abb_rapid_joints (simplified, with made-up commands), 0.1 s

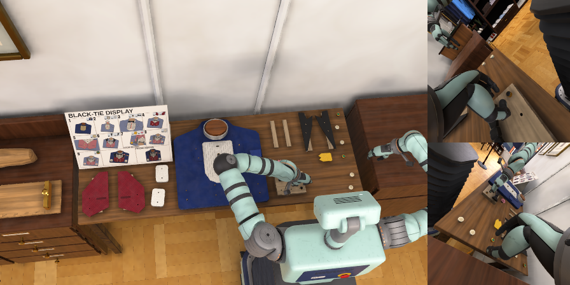R joints 22 80 -13 107 138 -89 -29, 399 -337 1002, 0 0 -100, 20 98 0, 17, tips 13 19 104, 13 60 105, 5 36 62. L joints 90 41 -101 116 77 -31 22, 343 -23 902, 0 0 -100, -3 100 0, 11, tips 15 -23 90, 14 -56 92, 5 -36 62. Torso joints 281. Base. Camera -232 482 2761, 40 -7 -91, -10 -99 3
T_ROB_R: MoveAbsJ [22.3,79.8,-12.6,106.8,138.1,-88.5,-29.5], v10, fine, tool0;
T_ROB_R: g_MoveTo 16.7;
T_ROB_R: Set_thumb [12.8,18.9,104.1];
T_ROB_R: Set_index [12.8,60.1,105.3];
T_ROB_R: Set_middle [4.8,36.3,62.2];
T_ROB_L: MoveAbsJ [90.0,41.4,-101.2,116.2,77.0,-31.1,22.3], v10, fine, tool0;
T_ROB_L: g_MoveTo 10.9;
T_ROB_L: Set_thumb [14.7,-22.8,90.4];
T_ROB_L: Set_index [14.3,-56.3,91.9];
T_ROB_L: Set_middle [5.4,-36.4,62.0];
Set_torso [280.8];
Set_base [0.0,0.0,0.0];

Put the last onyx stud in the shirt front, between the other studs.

T_ROB_R: g_MoveTo 16.9;
T_ROB_R: Set_thumb [12.9,18.8,104.2];
T_ROB_R: Set_index [12.7,60.5,105.3];
T_ROB_R: Set_middle [4.7,36.3,62.3];
T_ROB_L: MoveAbsJ [89.3,39.6,-101.0,115.4,76.4,-30.7,21.5], v100, fine, tool0;
T_ROB_L: g_MoveTo 11.0;
T_ROB_L: Set_thumb [14.6,-22.2,91.0];
T_ROB_L: Set_index [14.3,-56.2,91.8];
T_ROB_L: Set_middle [5.4,-36.5,61.3];
Set_base [0.0,-0.1,0.0];
